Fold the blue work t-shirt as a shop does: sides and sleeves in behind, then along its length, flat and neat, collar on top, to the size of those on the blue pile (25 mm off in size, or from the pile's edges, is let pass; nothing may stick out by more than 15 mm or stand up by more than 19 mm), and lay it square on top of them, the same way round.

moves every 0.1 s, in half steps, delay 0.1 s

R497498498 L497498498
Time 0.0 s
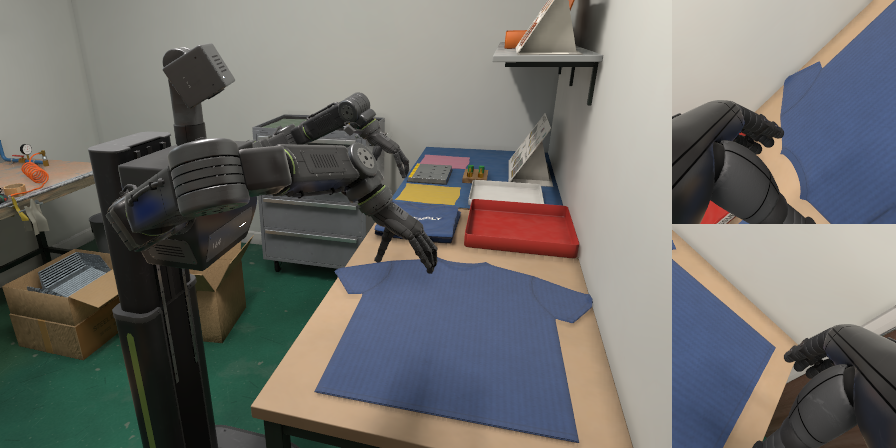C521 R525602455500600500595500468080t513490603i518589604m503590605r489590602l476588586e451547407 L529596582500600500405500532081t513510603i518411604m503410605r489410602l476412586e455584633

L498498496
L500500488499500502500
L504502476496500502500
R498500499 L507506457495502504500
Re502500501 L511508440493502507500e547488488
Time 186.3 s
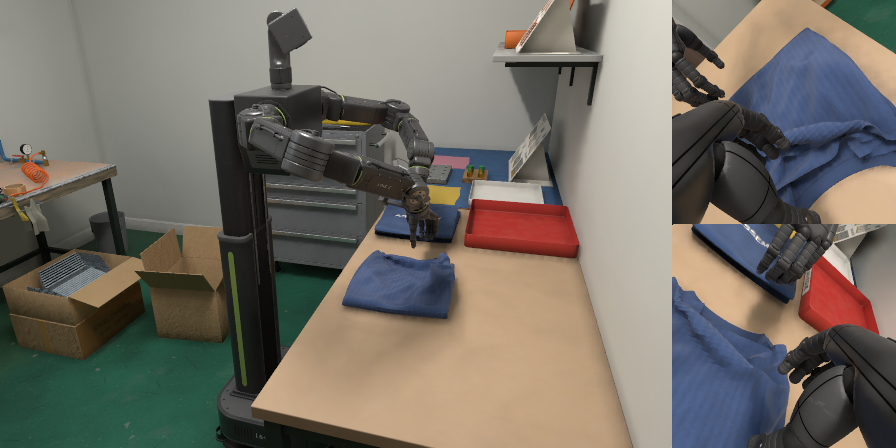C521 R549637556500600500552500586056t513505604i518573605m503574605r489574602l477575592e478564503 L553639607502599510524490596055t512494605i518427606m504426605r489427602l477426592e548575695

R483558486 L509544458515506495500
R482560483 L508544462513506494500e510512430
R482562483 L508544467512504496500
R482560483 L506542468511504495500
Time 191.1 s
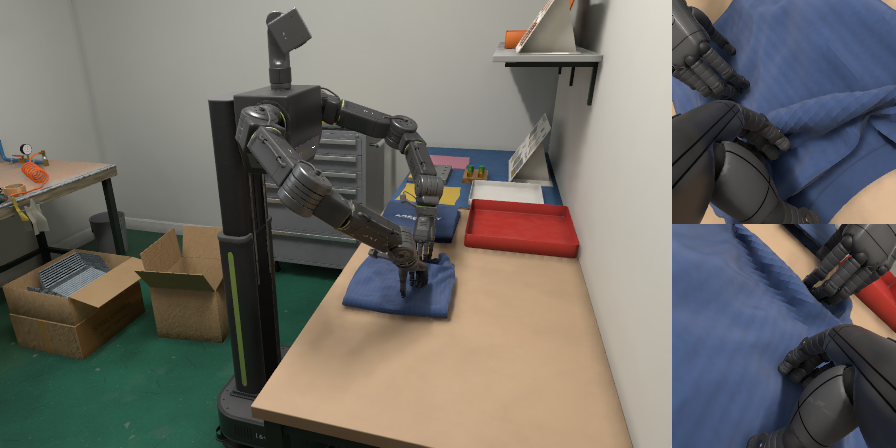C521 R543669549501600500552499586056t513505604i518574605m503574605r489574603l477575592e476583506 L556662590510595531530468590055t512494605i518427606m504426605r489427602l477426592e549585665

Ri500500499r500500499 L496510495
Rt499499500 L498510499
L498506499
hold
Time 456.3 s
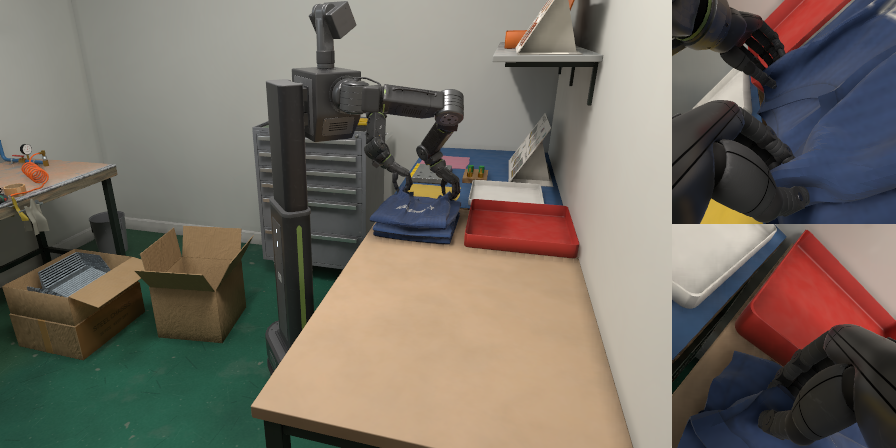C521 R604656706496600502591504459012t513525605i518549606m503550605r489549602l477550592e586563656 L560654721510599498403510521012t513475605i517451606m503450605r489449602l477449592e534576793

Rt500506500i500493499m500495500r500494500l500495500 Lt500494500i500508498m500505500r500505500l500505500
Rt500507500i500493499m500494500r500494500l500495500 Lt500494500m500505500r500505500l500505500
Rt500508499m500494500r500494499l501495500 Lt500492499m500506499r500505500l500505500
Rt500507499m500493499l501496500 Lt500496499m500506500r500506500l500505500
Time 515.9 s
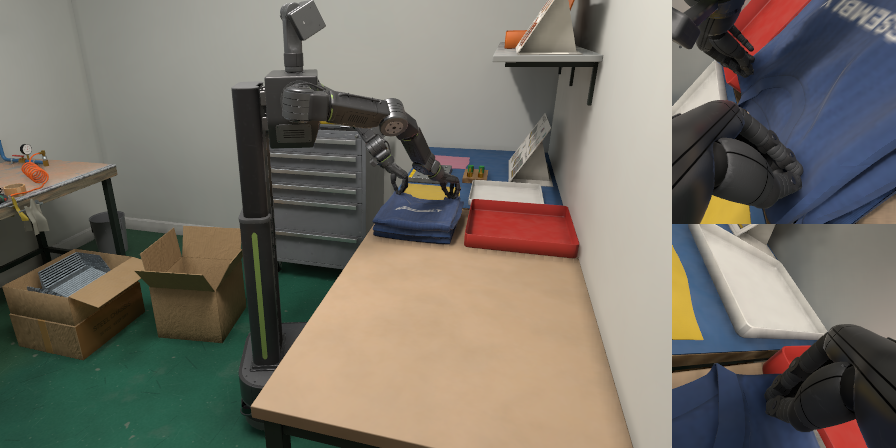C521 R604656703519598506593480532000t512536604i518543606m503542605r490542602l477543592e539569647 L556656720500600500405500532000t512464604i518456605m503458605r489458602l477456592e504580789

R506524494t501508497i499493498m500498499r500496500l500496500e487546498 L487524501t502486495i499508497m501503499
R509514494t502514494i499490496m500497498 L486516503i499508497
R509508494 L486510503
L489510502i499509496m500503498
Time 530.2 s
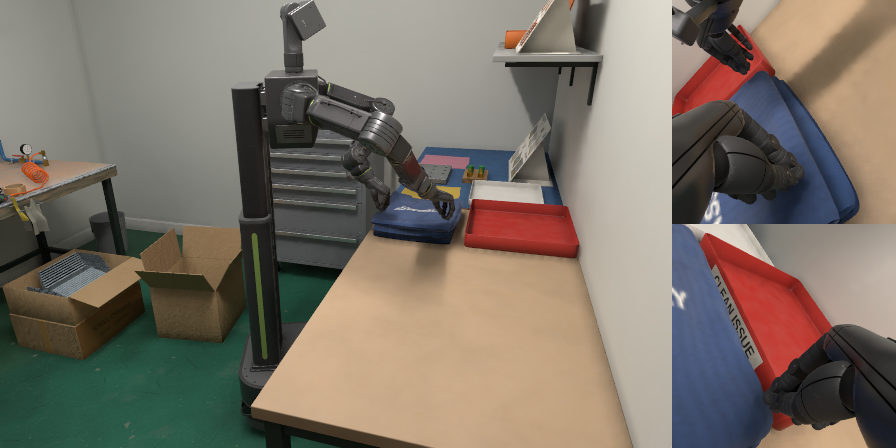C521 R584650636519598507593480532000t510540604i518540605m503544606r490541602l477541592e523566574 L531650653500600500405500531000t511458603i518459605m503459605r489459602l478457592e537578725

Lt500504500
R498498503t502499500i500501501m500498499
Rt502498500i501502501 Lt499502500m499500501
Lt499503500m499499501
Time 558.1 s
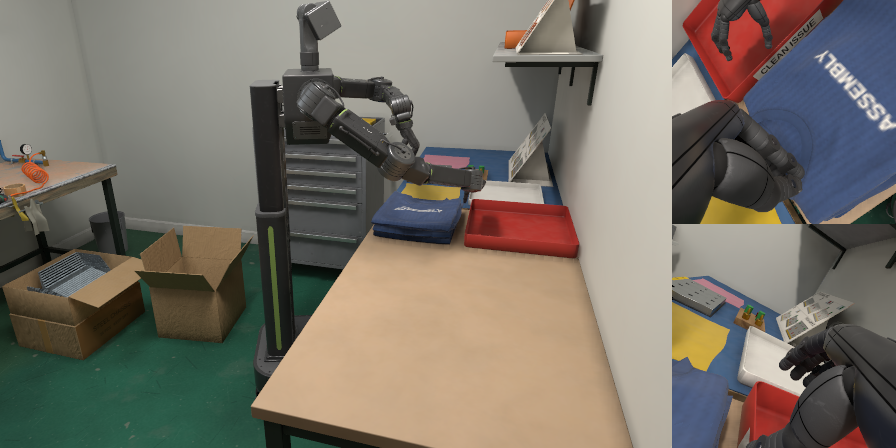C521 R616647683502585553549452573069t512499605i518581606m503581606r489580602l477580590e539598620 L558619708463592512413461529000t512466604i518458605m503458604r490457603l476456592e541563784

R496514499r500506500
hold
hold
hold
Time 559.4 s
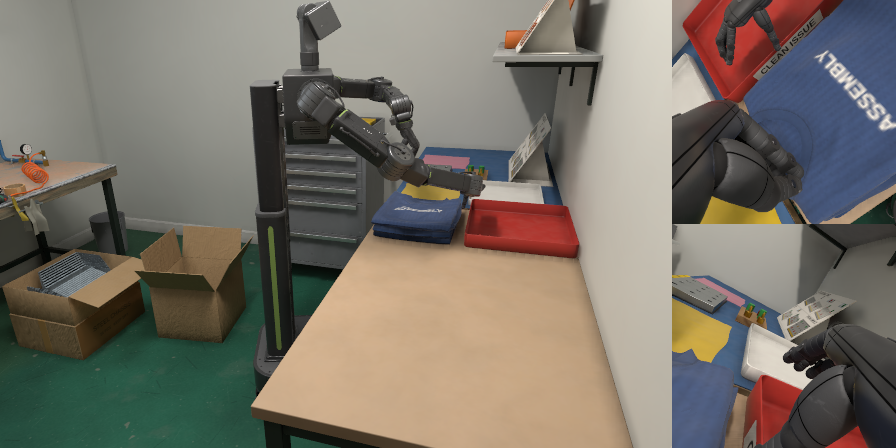C521 R616650683502584554548452573080t512490603i518588605m503590605r489590602l476588586e539599623 L558619708463592512413461529000t512466604i518458605m503458604r490457603l476456592e541563784

Lt501496499
hold
hold
hold
hold
hold
Lt501496499
Li500499500
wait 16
Lt500497498
hold
hold
hold
hold
hold
hold
hold
R497512505
R496524509
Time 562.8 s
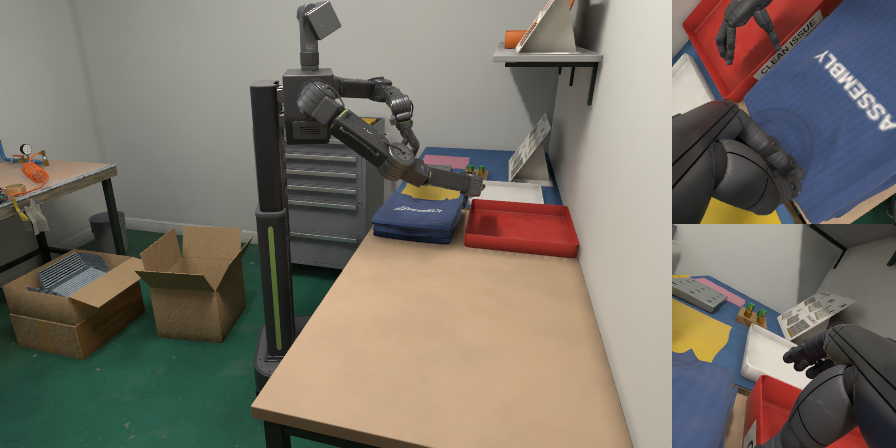C521 R616650683502584554548452573080t512490603i518588605m503590605r489590602l476588586e539599623 L559619708463592512413461529000t511467603i518460605m503458604r490457603l476456592e541563784

R496534509 Lt501496499
R497532508
R494526506
R492516504
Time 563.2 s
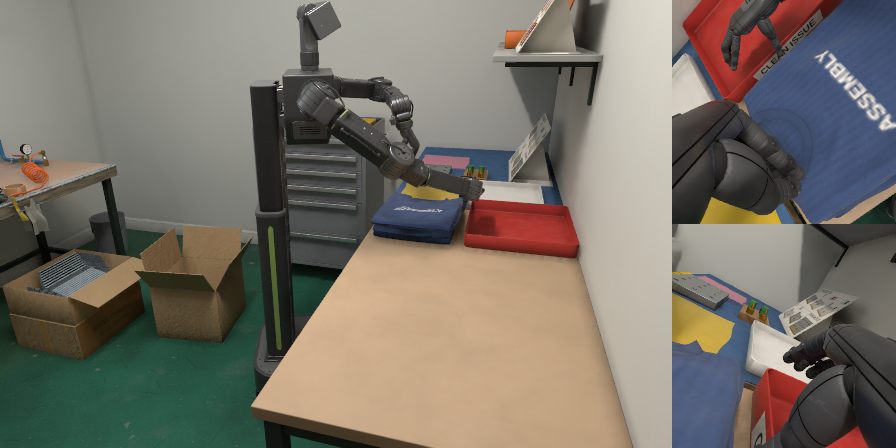C521 R616654684502584554548452573080t512490603i518588605m503590605r489590602l476588586e540599628 L559619708463592512413461529000t511466603i518460605m503458604r490457603l476456592e541563784

R486508503
R481502504
R478498505
R477494506
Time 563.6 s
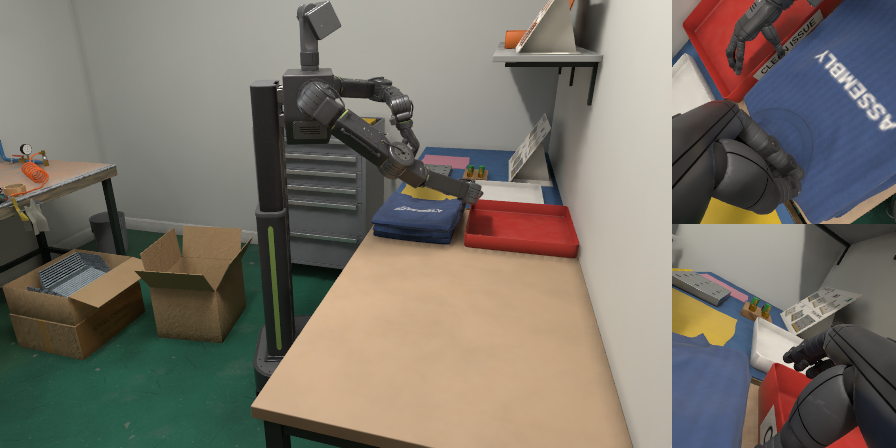C521 R615657685502584554548452573080t512490603i518588605m503590605r489590602l476588586e540600629 L559619708463592512413461529000t511466603i518460605m503458604r490457603l476456592e541563784

R477492506
R480490506
R482490505
R490494501
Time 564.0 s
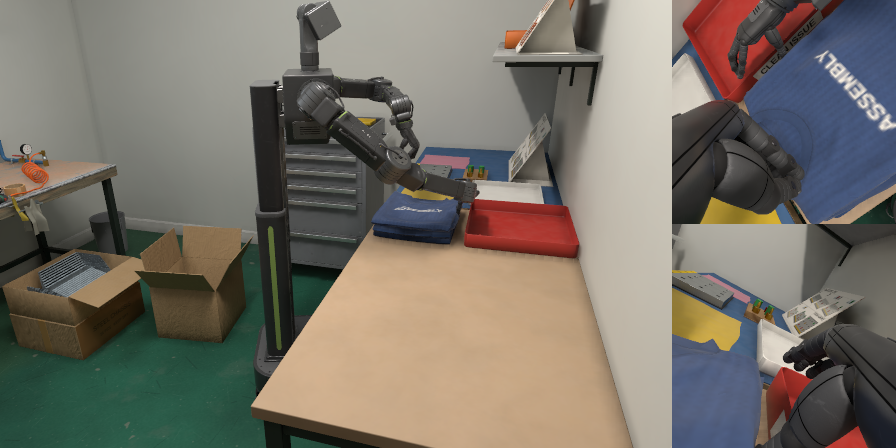C521 R612656686502584554548452573080t512490603i518588605m503590605r489590602l476588586e537602624 L558619708463592512413461529000t511466603i518460605m503458604r490457603l476456592e541563784

R504496498t501500500
R516498494
R525500490t502499500
R525502488t501499500
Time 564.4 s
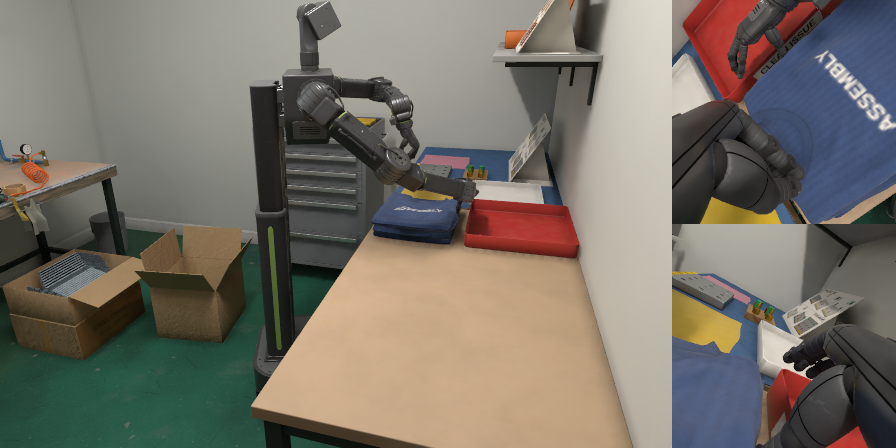C521 R612656686502584554548452573080t512490603i518588605m503590605r489590602l476588586e537602624 L558619708463592512413461529000t511466603i518460605m503458604r490457603l476456592e541563784

R510502473
R494502458
R481502445
R474500445
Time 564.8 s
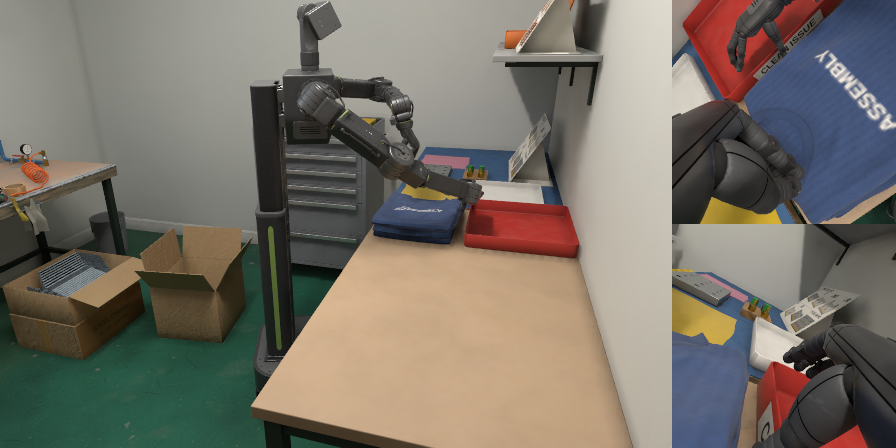C521 R615657683502584554548452573080t513489603i518588605m503590605r489590602l476588586e540600627 L559619708463592512413461529000t511466603i518459605m503458604r490457603l476456592e541563784

R473500461
R475498484
R477498499
R477494506
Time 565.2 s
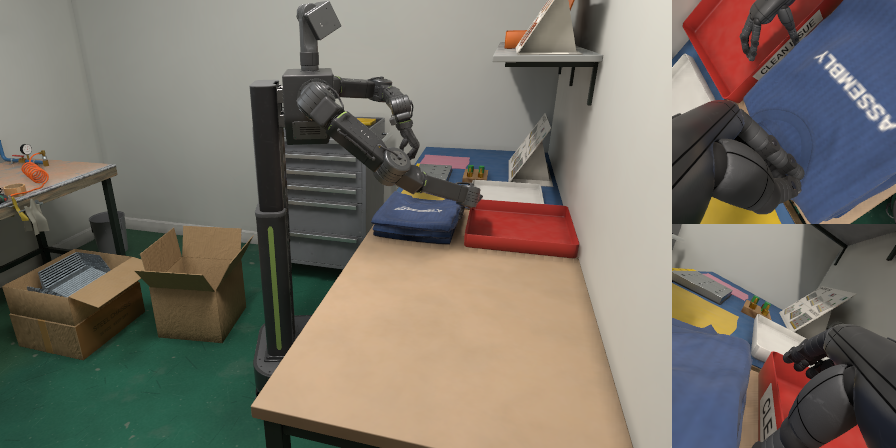C521 R612657675502584554548452573080t513489603i518588605m503590605r489590602l476588586e536602619 L558619708463592512413461529000t511466603i518459605m503458604r490457603l476456592e541563784

R477492506
R478490505 Li500500499
R483492503
R492494502 Lt501496499
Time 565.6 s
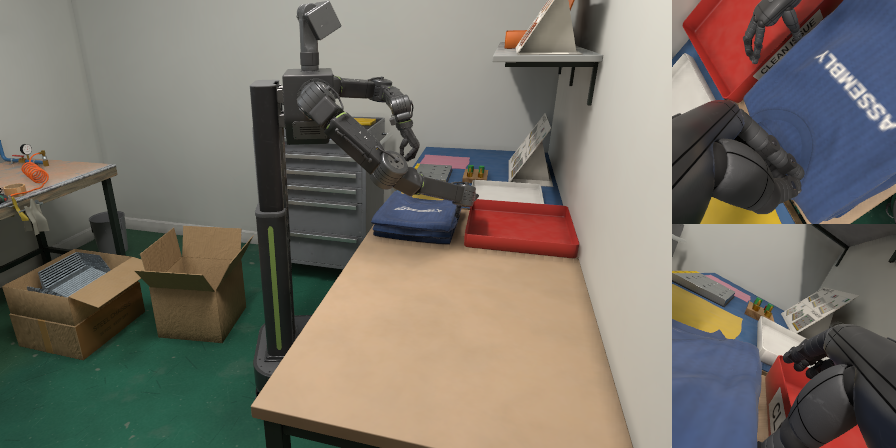C521 R608656676502584554548452573080t512489603i518588605m503590605r489590602l476588586e533603614 L559619708463592512413461529000t511466603i518459605m503458604r490457603l476456592e541563784

R506498499
R518498495t501500500
R524500492
R525502488
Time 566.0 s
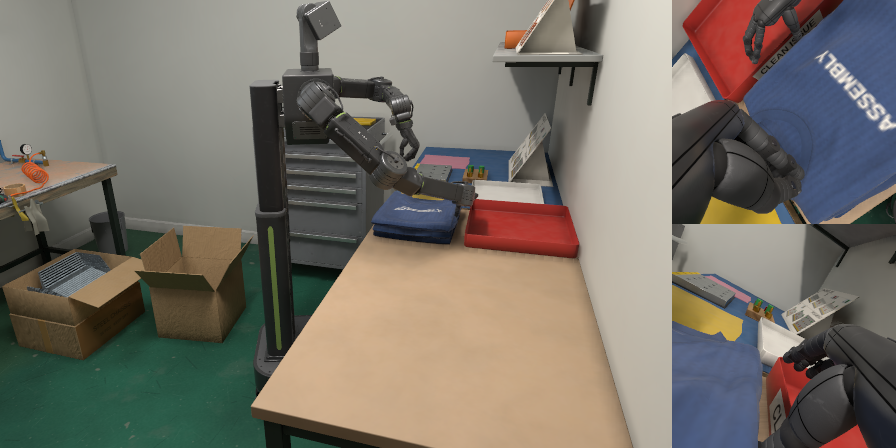C521 R609656676502584554548452573080t513489603i518588605m503590605r489590602l476588586e533603615 L558619708463592512413461529000t511466603i518460605m503458604r490457603l476456592e541563784

R511502476
R498502460t499500500
R482502450
R476502449
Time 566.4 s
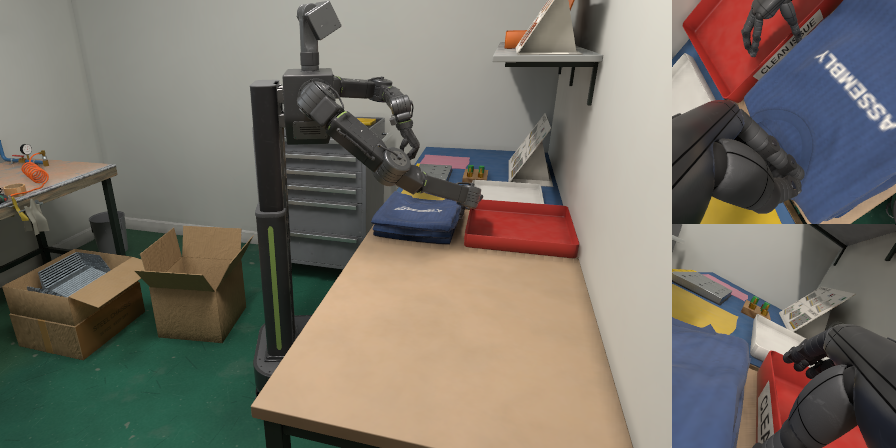C521 R612656673502584554548452573080t513489603i518588605m503590605r489590602l476588586e535601617 L559619708463592512413461529000t511466603i518460605m503458604r490457603l476456592e541563784

R475500465
R475500484 Lt501496499
R477496499
R477494506
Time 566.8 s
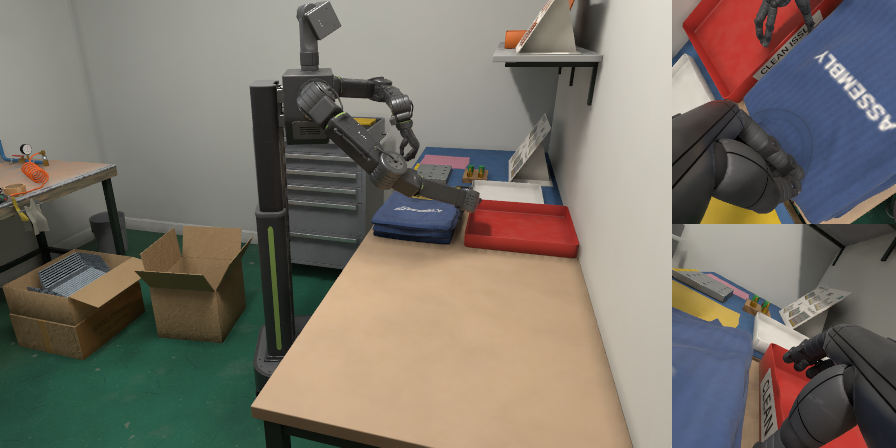C521 R609657666502584554548452573080t513489603i518588605m503590605r489590602l476588586e532602611 L558619708463592512413461529000t511466603i518460605m503458604r490457603l476456592e541563784

R476492508
R476492508
R481492507
R491496503t501500500
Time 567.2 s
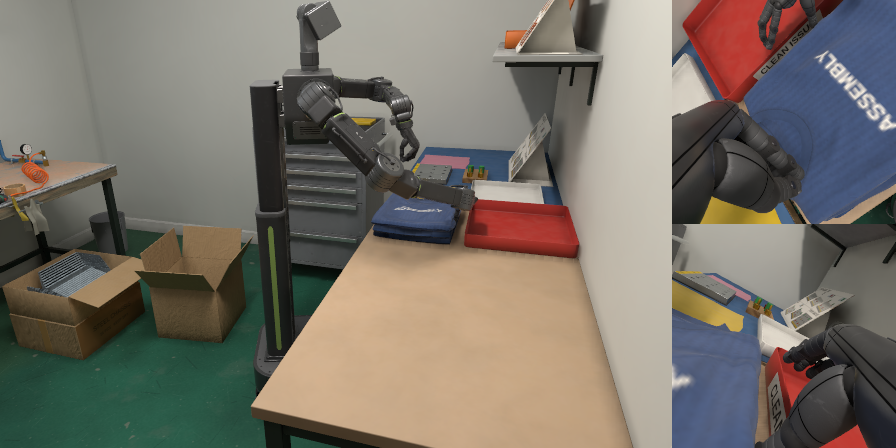C521 R605656667502584554548452573080t512489603i518588605m503590605r489590602l476588586e529603607 L559619708463592512413461529000t511466604i518460605m503458604r490457603l476456592e541563784

R506496499
R519498493
R528500490
R528500490
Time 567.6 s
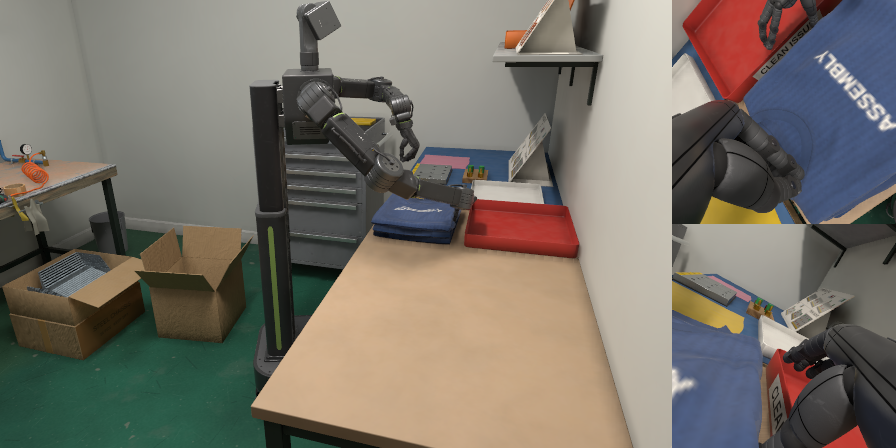C521 R605656667502584554548452573080t513490603i518588605m503590605r489590602l476588586e529603607 L558619708463592512413461529000t511466604i518460605m503458604r490457603l476456592e541563784

R518486490
R505468492
R498448489
R493440488
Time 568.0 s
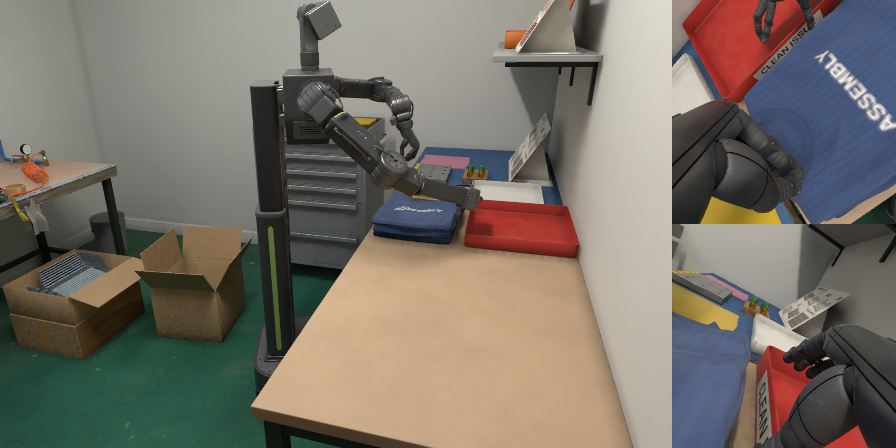C521 R609654665502584554548452573080t513489603i518588605m503590605r489590602l476588586e532601610 L559619708463592512413461529000t511466604i518460605m503458604r490457603l476456592e541563784

R494452491
hold
hold
hold
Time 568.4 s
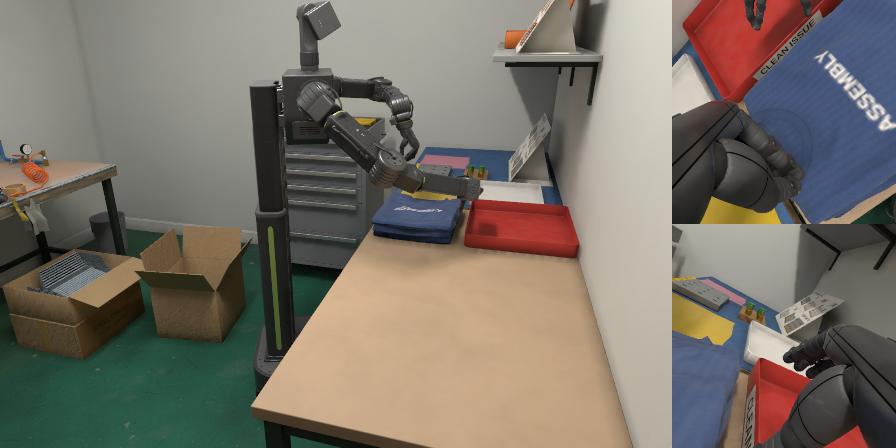C521 R609646664502584554548452573080t513489603i518588605m503590605r489590602l476588586e531598604 L558619708463592512413461529000t511466604i518460605m503458604r490457603l476456592e541563784

hold
hold
R497494493496498499500t500503501i500499501m500497500r500497500l500498501
R495488485491498499500t500507502i500497501
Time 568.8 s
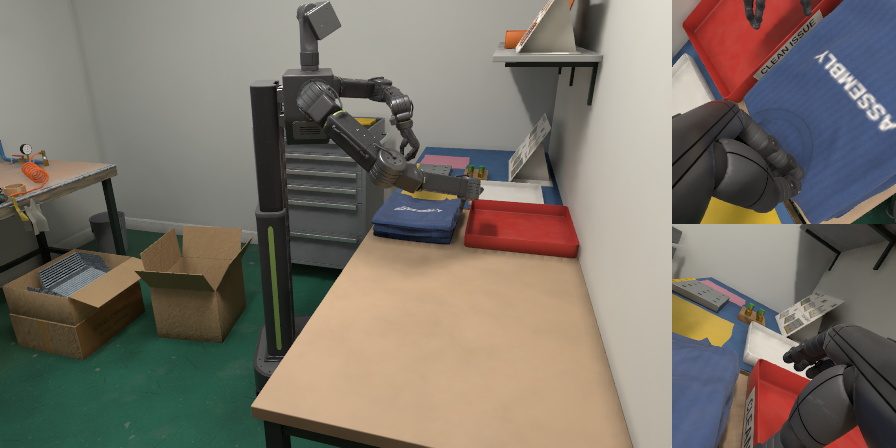C521 R609646664502584554548452573080t513489603i518588605m503590605r489590602l476588586e531598604 L558619708463592512413461529000t511466604i518459605m503458604r490457603l476456592e541563784

R497482476487496498500t500507501i500495501m500495500r500496500l500497502
R497478472485494497500t500507500i500495500m500493500r500494500l500496502
R498476467482494498500t500504500m500490500r500491500l500493503
R497476465482492498500t500506500i500495500m500494500r500494500l500493503
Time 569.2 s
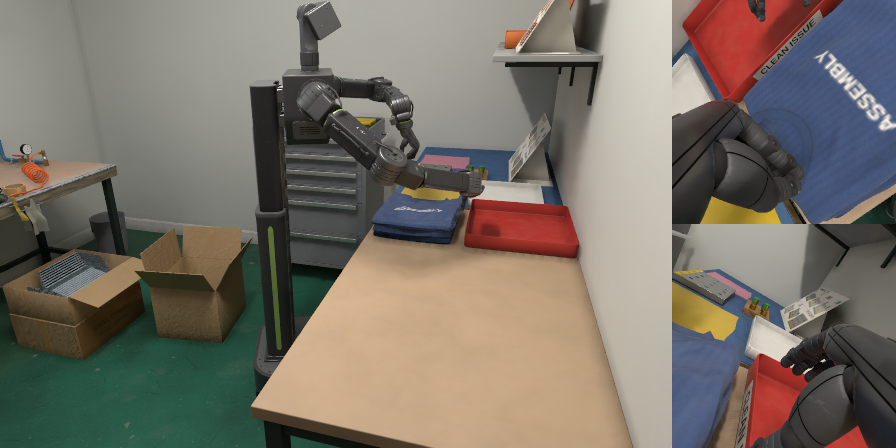C521 R609644660502588548546457578071t513498605i518582606m503583605r489583603l477583588e531596601 L558619708463592512413461529000t511466604i518459605m503458604r490457603l476456592e541563784

R496474462479492498500i500491500m500492500r500492500l500493503
R496472459478492497500t500507500i500488500m500493500l500490502
R497470457476492496500t500510500i500490500m500489500r500490500
R497470457476492496500t500511500i500489500m500488500r500489500l500492500
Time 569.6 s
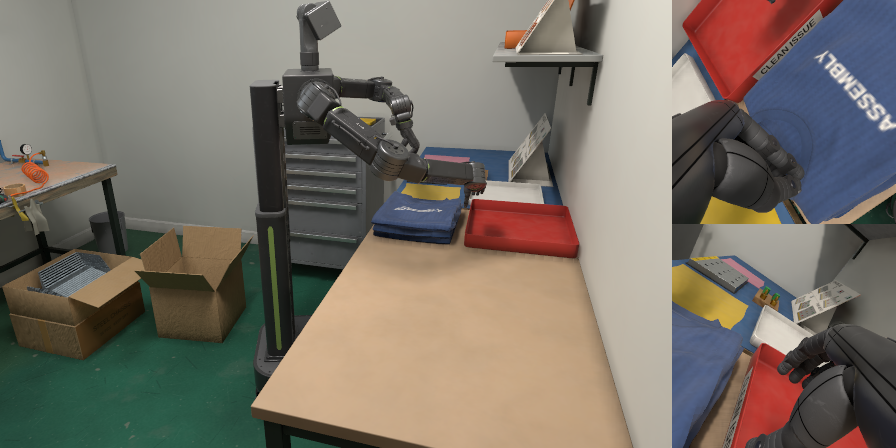C521 R608640653501593537542466584055t513504605i518571606m503573605r489574603l477572592e532590596 L559619708463592512413461529000t511466604i518459605m503458604r490457603l476456592e541563784

R495470456478492497500t500511500i500489500m500488500r500489500l500491500
R496470459478492497500t500510500i500494500m500489500r500488500l500493500
R496470459478492497500t500510500i500494500m500494500r500489500l500491500
R496472462479492496500t500510500i500492500m500493500r500493499
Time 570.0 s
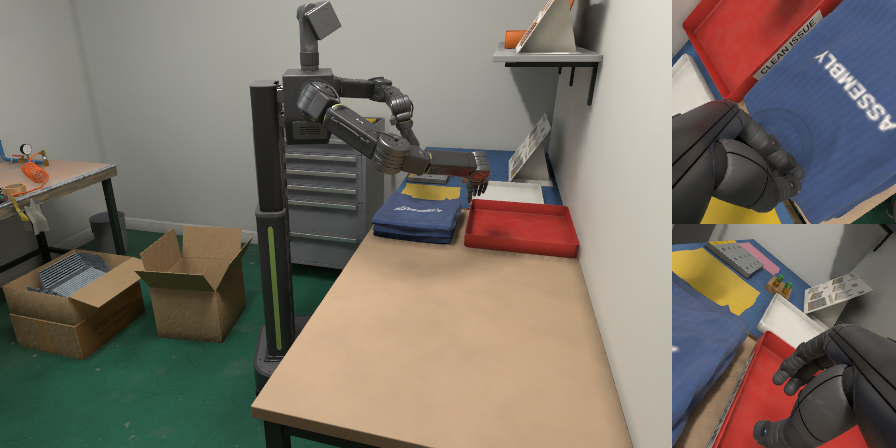C521 R608636645502597525538476590029t513517605i518560606m503558606r489560603l476562592e532585592 L558619708463592512413461529000t511466604i518459605m503458604r490457603l476456592e541563784

R495474463481492497500t500511500i500491500m500494500r500494499l500492500
R496476466482492498500t500504500m500494500r500494500
R495480471484494499500t500505500i500493500m500494500l501494500
R497482476487496498500t500505500i500494500m500494500r500495500l501494500
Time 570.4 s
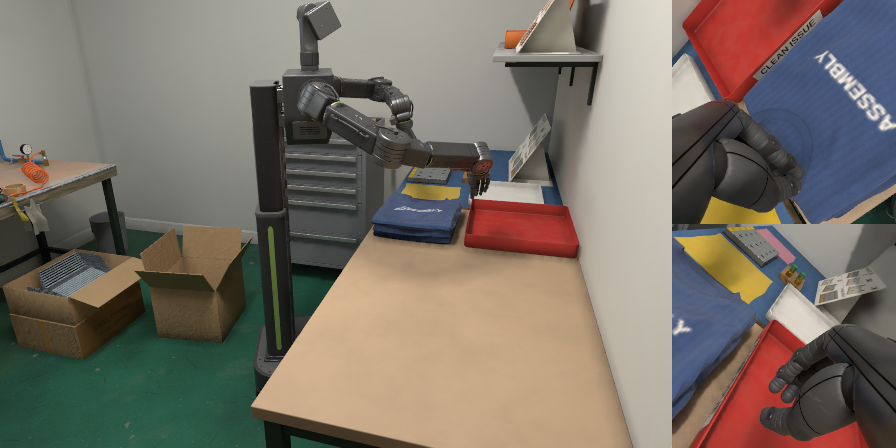C521 R608632639502599514533486593012t513527605i518551606m503551606r489551602l476554592e532580589 L558619708463592512413461529000t511466604i518459605m503458604r490457603l476456592e541563784

R498488484t500506500i500493500m500494500r500494500l500495500
R498492492494498498500t500506499i500493499m500494499r500494500l500495500
Rt500506499m500495499r500495500l500495500
Rt500505498i499496498m500498499l500496500
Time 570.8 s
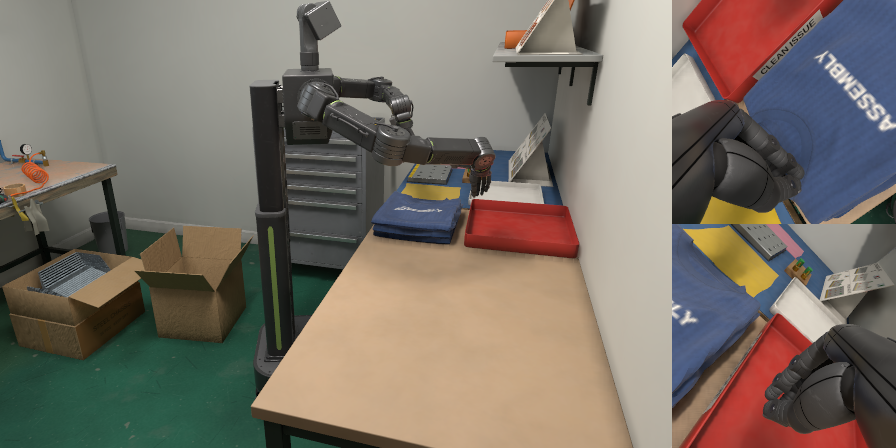C521 R608630636503599510532490594000t513533605i518543606m503544605r489545602l477547592e532578588 L558619708463592512413461529000t511466603i518459605m503458604r490457603l476456592e541563784

Rt501510497i499494498m500498499
Rt501509497r500499500
Rt501503499i500497499m500499500
Rt501503499 Lt502496499
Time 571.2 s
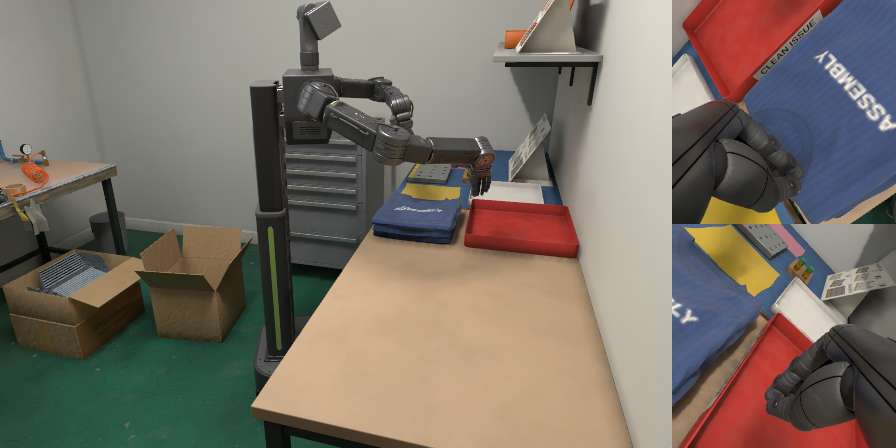C521 R608630636503600509531490594000t512536604i518543606m503542605r489542602l477544592e532577588 L558619708463592512413461529000t511466603i518459605m503458604r490457603l476456592e541563784

R498500503 Li500501499
hold
hold
Lt501496499
R496498502
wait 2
R484498492506500499500t501503499m500501500r500501500
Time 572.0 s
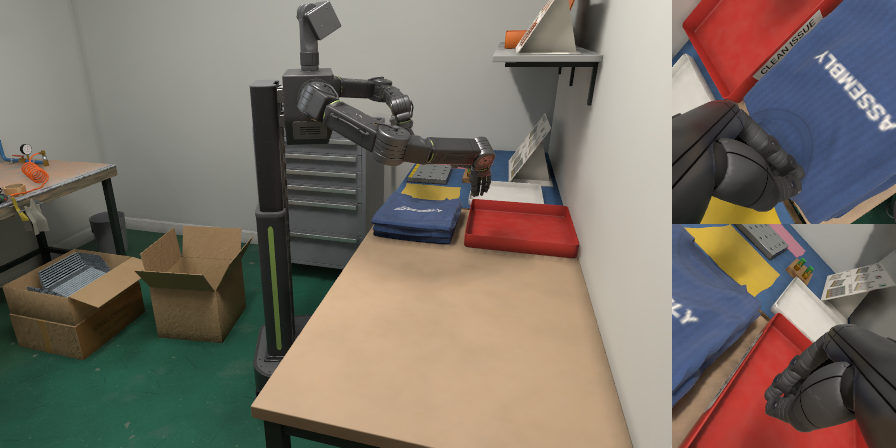C521 R608630636503600509531490594000t512535604i518543605m503542605r489542602l477544592e532578588 L559619708463592512413461529000t511466604i518460605m503458604r490457603l476456592e541563784

R472500481509500497500t500501500i500499500m500502500r500502500l500502500
R458504470515500495500t500493500i500507500m500508500r500509500l500506500
R449508464519500493500t500497500i500504500m500504500r500504500l500504500
R443512463522500493500t500492500i500508499m500507500r500507500l500508500 Lt501496499
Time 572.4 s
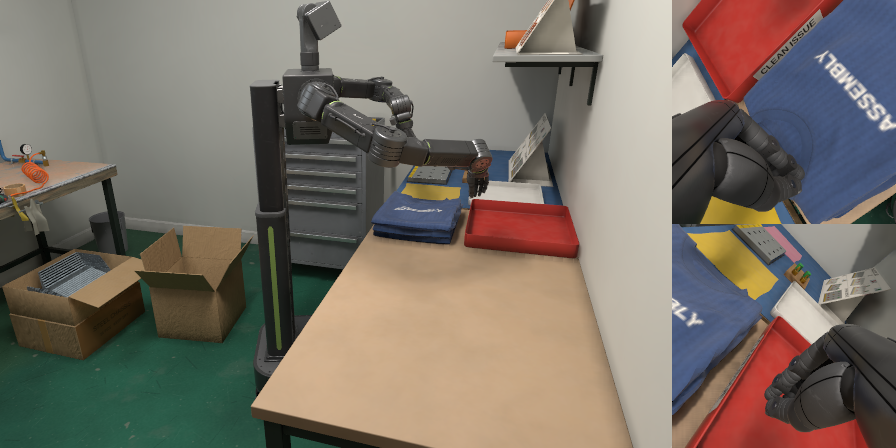C521 R605631634504599513531486594000t512534604i518544606m503545605r489545602l477546592e528578585 L559619708463592512413461529000t511466604i518460605m503457604r490457603l476456592e541563784

R442516462524500492500t500497500i500503499m500502500r500502500l500503500
R439520462524500492500t500493500i500507500m500507500r500507500l500506500 Li500499500
R439524465526500493500t500497500i500503500m500503500r500503500l500503500
R440528468526500493500t500493500i500507500m500507500r500508500l500507500
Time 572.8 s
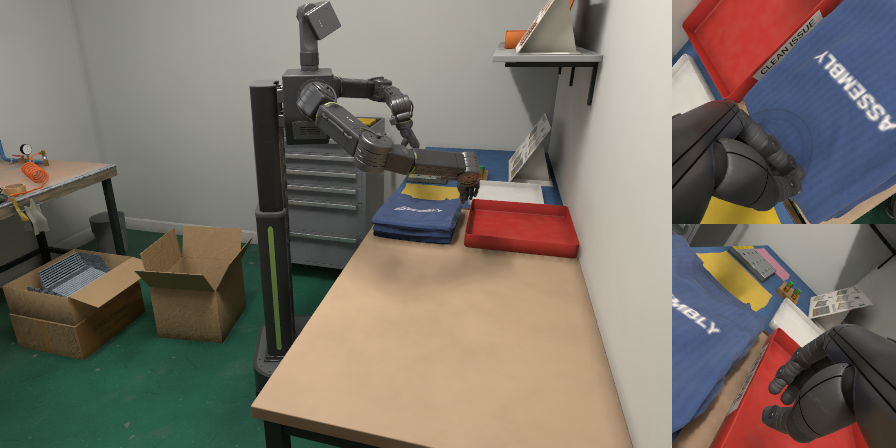C521 R596633628509596526530473591011t512528604i518551605m503551605r489551602l476552592e517580578 L558619708463592512413461529000t511466604i518460605m503457604r490457603l476456592e541563784

R444530473527500492500t500497500i500502500m500502500r500503500l500503500
R446534476527500492500t500493500i500507500m500507500r500507500l500508500
R449540479527500492500t500497500i500503500m500503500r500502500l500503500
R453544484525500490500t501492500i500507500m500507500r500507500l501508500 Lt501497499
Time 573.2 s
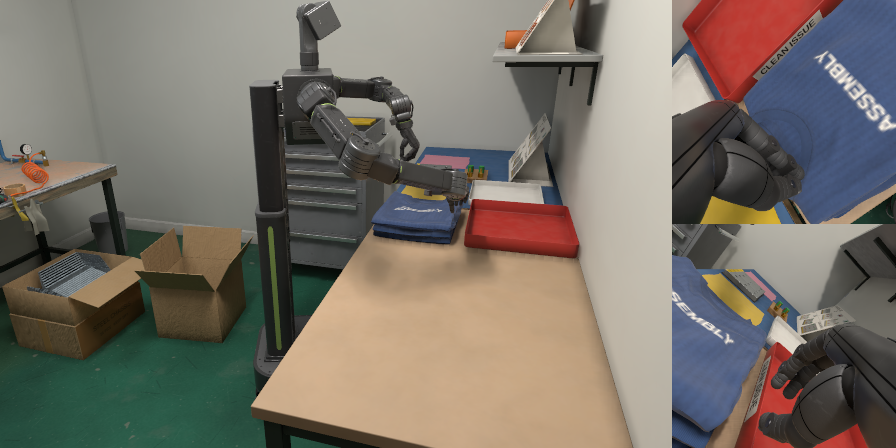C521 R587638623513591540529458586022t512522604i518557605m503557605r489558602l476559592e508583574 L558619708463592512413461529000t511466604i518460605m503457604r490457603l476456592e541563784

R457548486525500490500t501497500i500502500m500502500r500502500l501502500
R462548492523500491500t500493500i500507500m500507500r500507500l500507500
R466548494522500493500t500498500i500502500m500502500r500502500l500502500
R472544496518500495500t500493500i500507500m500507500r500507500l500507500
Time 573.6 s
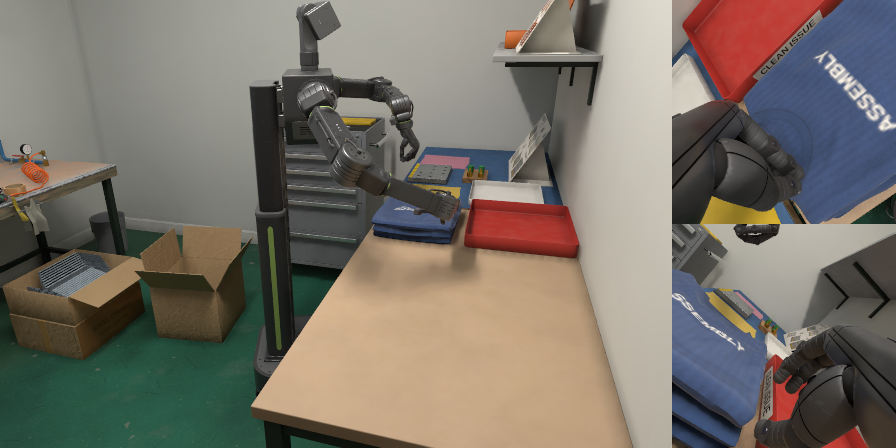C521 R580645621518583553526444579034t513516604i518563605m503563605r489563602l477565592e503589575 L558619708463592512413461529000t511466604i518460605m503457604r490457603l476456592e541563784

R477538499515500495500t500489500i500511500m500510500r500511500l501508500
R484526499511500498500t500484500i500516500m500515500r500515500l500511498
Rt500483500i499514500m500517500r500517500l500512496
Rt500485499i500513499m500515500r500515499l499512494
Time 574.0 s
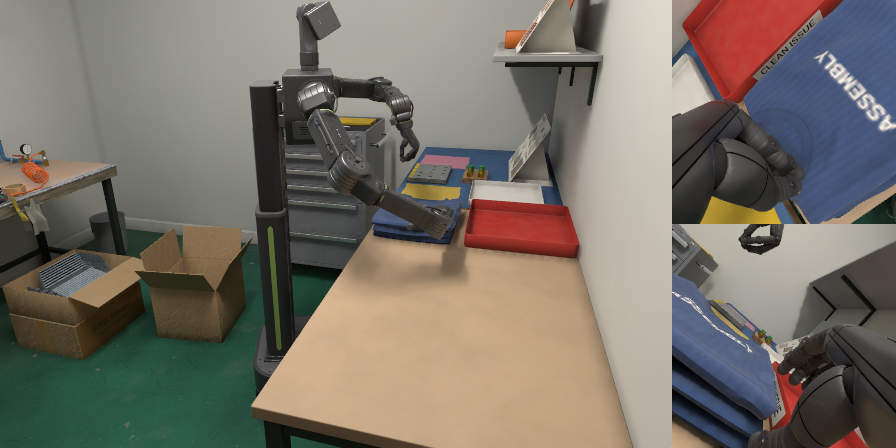C521 R576652620520577560525436573057t512505604i518575605m503574605r489575603l477575591e502594577 L559619708463592512413461529000t511466604i518460605m503457604r490457603l476456592e541563784

Ri500508499m500510500
R498498503i500505499
hold
hold
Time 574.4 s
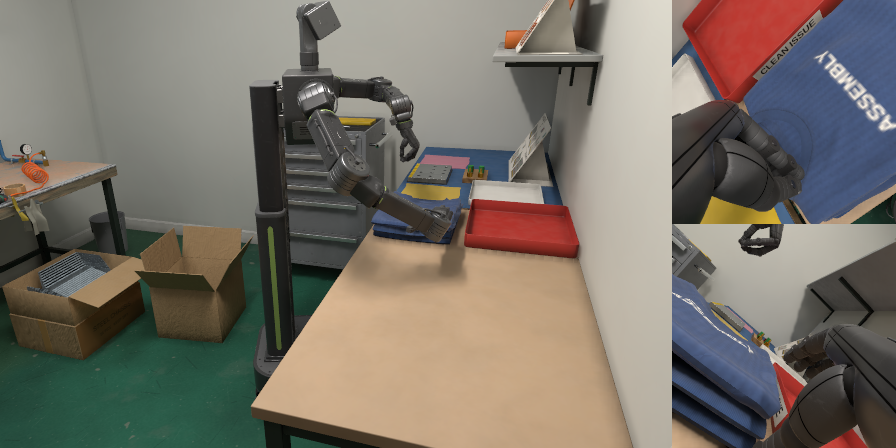C521 R576652620520576561525435572080t512490603i518589604m503589605r489590602l477585587e502595578 L558619708463592512413461529000t511466604i518460605m503457604r490457603l476456592e541563784

L491512511498500496500e495494508
L483524518497500491500t501498499i501497500m500499500r500499500l500499500e488490521
L477540528496500488500t501505500i501491501m500494501r499494500l500495500e484486528
L472548532495500485500t501504500i501493501m500497501r500496500l500496500e481490533
L470552535494500484500t501509501i500488501m500492501r500493499l500492500e478492533
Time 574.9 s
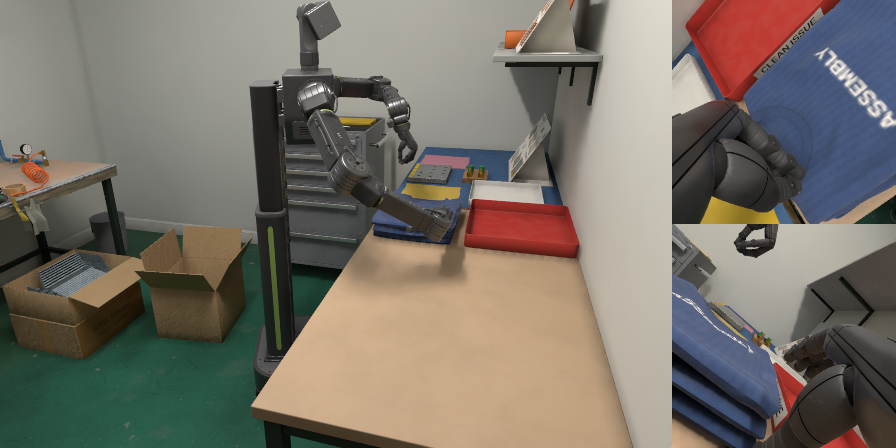C521 R576652620520576561525436572080t512490603i518589604m503590605r489590602l477585587e502595578 L557622710467594511411465530000t511467604i519457606m503456605r490456603l477455592e540562787

L468556534493500481500t500503501i500495500m500497500r500497500l500496500e477500531
L468558534493500481500t500507501i499492500m500492500r500492500l500493500e474514533
L468558534495500482500t500501500i499498499m500498500r500497500l500497500
L469556530494500484500t500506500i499494500m500493500r500493500l500493500
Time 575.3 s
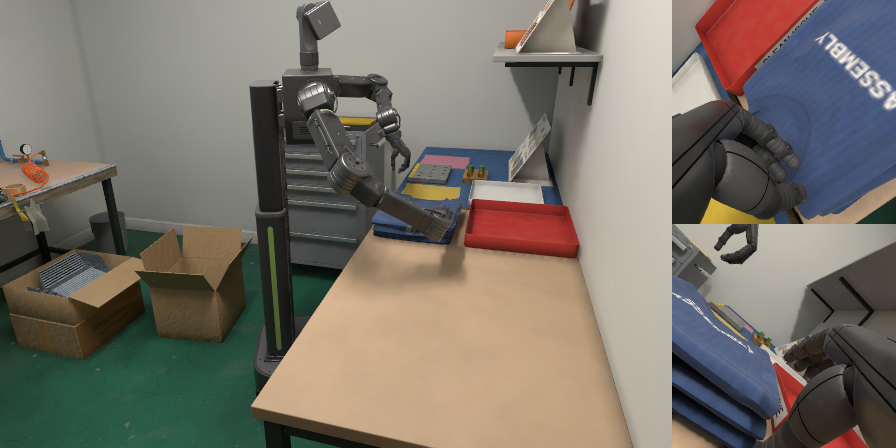C521 R576652621520576561525436572080t512490603i518589604m503590605r489590602l477585587e502595578 L553632715476597508408475531012t512473605i519448606m503449605r490449602l477448592e536561792

L470554528495500485500t501501500i500499500m500499500r500499500l500498500
L472550525494500487500t501506500i500495500m500494500r500494500l500494500
L476546522496500488500t501501500i500499500m500499500r500498500l500498500
L480542520496500488500t500506500i500494500m500493500r500493500l500493500
